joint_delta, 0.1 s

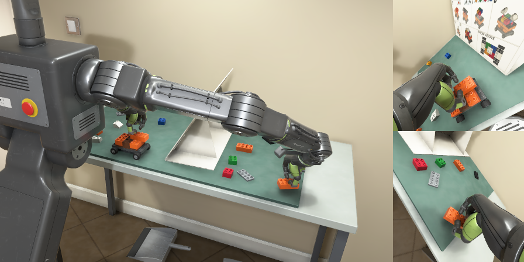R joints 48 83 -84 49 154 -53 -91, 357 -658 46, -1 -1 -100, 89 46 -1, 7, tips 17 32 107, 18 63 107, 6 44 64, -10 41 57, -22 41 52. L joints 42 4 -73 112 7 -107 72, 376 -76 98, 0 0 -100, -100 6 0, 12, tips 17 -28 106, 18 -65 107, 6 -45 63, -10 -43 56, -22 -41 51. Torso joints 459. Base. Camera -619 -677 693, 84 30 -45, 36 -93 4

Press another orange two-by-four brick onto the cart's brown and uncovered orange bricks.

R520505509511466473502493t501508497i501493497m500501499r500501499l500501499 L503550505553536536447501t500500500m500501506r500502506l501502505 B500500500
